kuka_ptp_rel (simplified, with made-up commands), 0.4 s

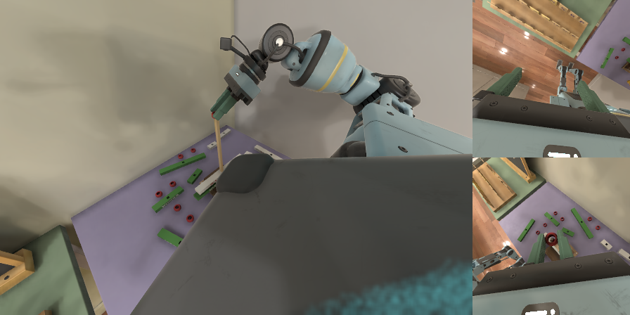R joints 128 107 -78 126 -61 67 -24, 383 -401 331, 52 50 -70, 70 -72 0, 24. L joints 23 140 34 89 143 -108 26, 372 344 548, 0 0 -100, 0 -100 0, 110. Torso joints 402. Base. Head -63 45. Camera 153 -72 550, 32 -63 -71, -89 -46 0

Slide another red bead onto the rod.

R: PTP_REL {A1 -0.83, A2 0.65, A3 -1.17, A4 0.55, A5 -0.47, A6 -1.56, A7 -0.98}
R: GRIP(12.3)
